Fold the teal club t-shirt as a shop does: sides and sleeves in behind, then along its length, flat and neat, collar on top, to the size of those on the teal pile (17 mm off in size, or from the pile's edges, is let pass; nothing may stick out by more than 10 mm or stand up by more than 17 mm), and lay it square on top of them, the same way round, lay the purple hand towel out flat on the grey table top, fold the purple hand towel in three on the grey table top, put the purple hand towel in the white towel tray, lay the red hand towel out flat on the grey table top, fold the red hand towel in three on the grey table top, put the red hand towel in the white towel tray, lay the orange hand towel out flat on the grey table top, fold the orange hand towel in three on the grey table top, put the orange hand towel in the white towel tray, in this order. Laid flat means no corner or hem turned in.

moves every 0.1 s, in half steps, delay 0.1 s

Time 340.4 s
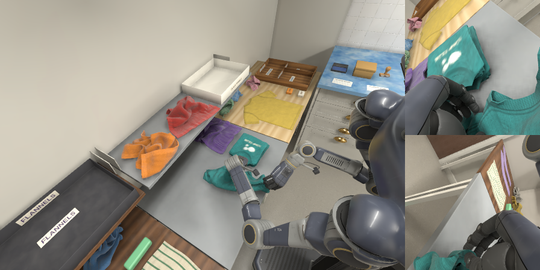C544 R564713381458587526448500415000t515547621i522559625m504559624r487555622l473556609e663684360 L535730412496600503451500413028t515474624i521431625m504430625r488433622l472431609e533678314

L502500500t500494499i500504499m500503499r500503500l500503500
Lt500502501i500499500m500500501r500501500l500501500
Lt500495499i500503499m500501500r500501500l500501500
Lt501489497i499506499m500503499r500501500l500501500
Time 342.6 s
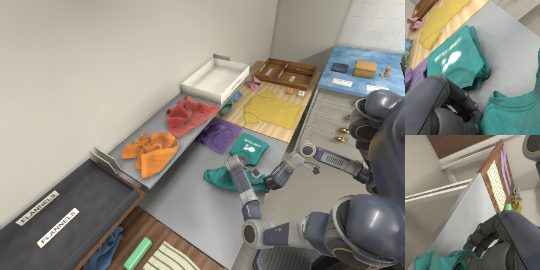C544 R564713381458587526448500415000t515547621i522559625m504559624r487555622l473556609e663684360 L535730412496600503451500413000t515453621i521445625m504444624r488446622l472445609e533678314

Lt502492497i499509497l500502500
hold
Lm500502500
L500494498r500501500
L490478496502500502500
L480460496502502504500m500502500l500501500
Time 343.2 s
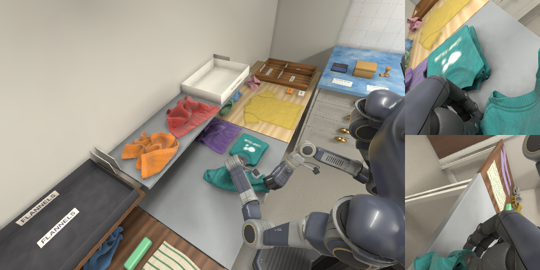C544 R564713381458587526448500415000t515547621i522559625m504559624r487555622l473556609e663684360 L535729412495600503451500413000t515452621i521445625m504446624r488448622l472446609e533678313

L478452496502502504500r500501500
L478450498502502504500i499510496
L476450496502502504500t502492496
L478452496502502504500t500505503i500504500m500503501r500504500l500504500
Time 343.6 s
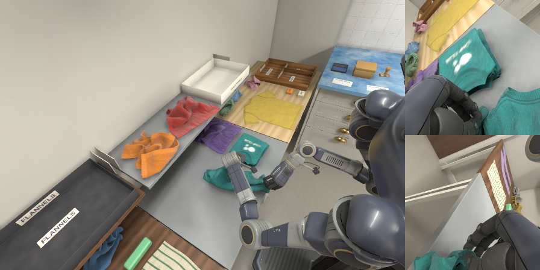C544 R564713381458587526448500415000t515547621i522559625m504559624r487555622l473556609e663684360 L529717412492600505450500414000t515452621i521445625m504446624r488449622l472447609e530675313

L478452496504500506500r500502500l500503500
L478452496504500506500t500503503i500505500r500499500l501499500e478482498
L478450496502502504500t501498499i499504498
L478454496502502504500t501495498i499505498m500502499
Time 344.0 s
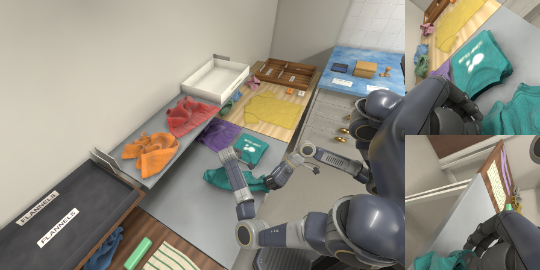C544 R564713381458587526448500415000t515547621i522559625m504559624r487555622l473556609e663684360 L524708411488599507449500414000t515457624i521447626m504449625r487450622l472449609e525672313

L486470498t501497499
Li500504499
Lm500501500
hold
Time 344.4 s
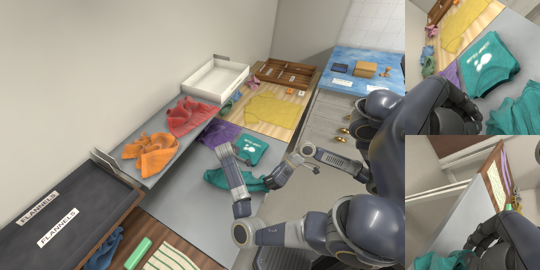C544 R564713381458587526448500415000t515547621i522559625m504559624r487555622l473556609e664684360 L521703411487599508449500414000t515457624i521447626m504450625r487449622l473447609e524670313

L512508500t500498499i500503499m500499500r500499500l500499500
L528520500498500498500t501500500i500502499
L536526502498498496500t500510501i500493500m500492500r500492499l498490500
L536526502498498496500t500506500i500494500m500495500r500497500l499496500
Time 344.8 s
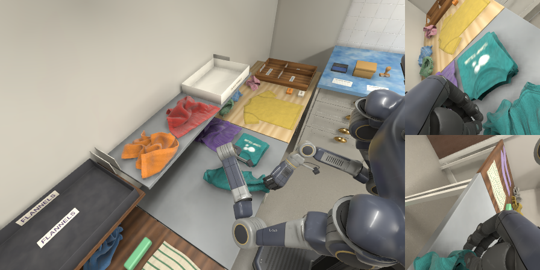C544 R564713381458587526448500415000t515547621i522559625m504559624r487555622l473556609e664684360 L525706412488599507449500414000t515458624i522447626m504448625r487448622l473446609e526672313

L532528502498500496500t500510500i499492500m500491500r500492500l500492500
L530528502498500496500t500503500i500497500m500497500r500496500l501498500
L528528502498498496500t500508500i500493500m500491500r500491500l500493500
L524526500498498498500t500503500i500497500m500497500r500496500l500497500
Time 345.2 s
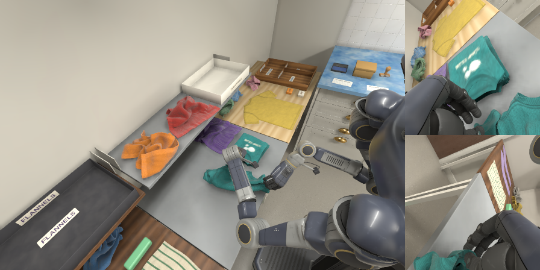C544 R564713381458587526448500415000t515547621i522559625m504559624r487555622l473556609e663684360 L532712412491599505450500414012t515467624i521439626m504440625r487440621l472438610e529675313

L522526500498498498500t500509500i500492500m500491500r500491500l501492500
L518526500498500496500t500502500i500498500m500498500r500497500l501498500
L512526500498500496500t500509500i500492500m500492500r500491500l500491500
L508528500498498496500t500508500i500492500m500492500r500492500l500491500
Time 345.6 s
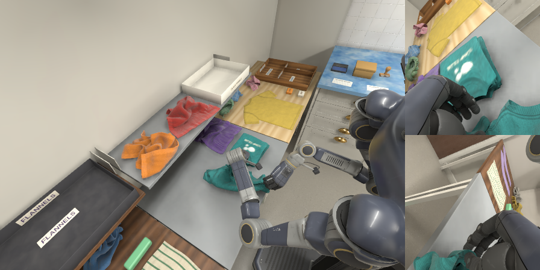C544 R564713381458587526448500415000t515547621i522559625m504559624r487555622l473556609e663684360 L536718413494600503450500413026t515473624i521433626m504433625r487432622l473432610e531676314

L506528500
L502530498
L500532498500500500500
L500532498
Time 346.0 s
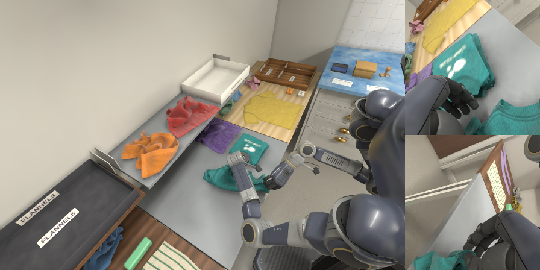C544 R564713381458587526448500415000t515547621i522559625m504559624r487555622l473556609e663684360 L537725413495600503451500413041t515481624i521425626m504425625r487424622l473423610e533677314

L500530498
L502528498
L502524498
L502516498
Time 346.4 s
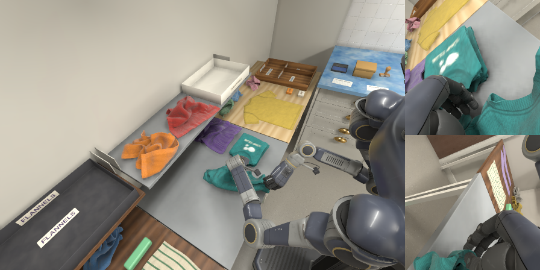C544 R564713381458587526448500415000t515547621i522559625m504559624r487555622l473556609e663684360 L537732413495600502451500413041t515481624i521425626m504425625r487424622l473423610e535678314

hold
hold
L500500500t501498500i500502500r500505500l500504500
Lt501493499i500504499m500502499r500506500l500506500
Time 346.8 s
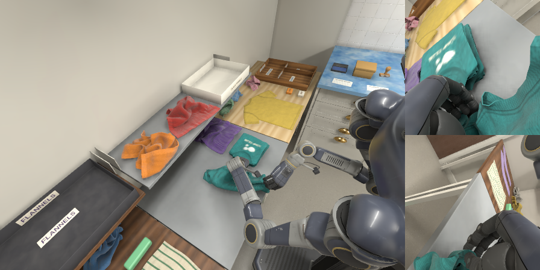C544 R564713381458587526448500415000t515547621i522559625m504559624r487555622l473556609e663684360 L537734413495600502451500413041t515481624i521425626m504425625r487425622l473424610e535679314

Lt501488498i500506499m500503499
Lt501488498i500506499r500503500
Lt501488498i499507499m500504500r500502500l500502500
Lt501490498i499506499m500504500r500503500l500502500
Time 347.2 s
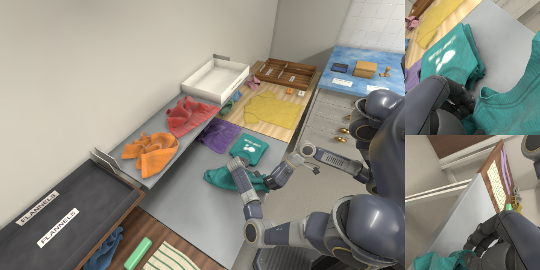C544 R564713381458587526448500415000t515547621i522559625m504559624r487555622l473556609e663684360 L537734413495600502451500413023t516468622i521433624m504428624r487431622l473429610e535678314

Lt501491498i500506499m500505500r500503500l500503500
Lm500504500r500504500l500504500
Lt500496499i500504499m500504499r500504500l500504500
Lt499498500i500503500m500503500r500504500l500504499
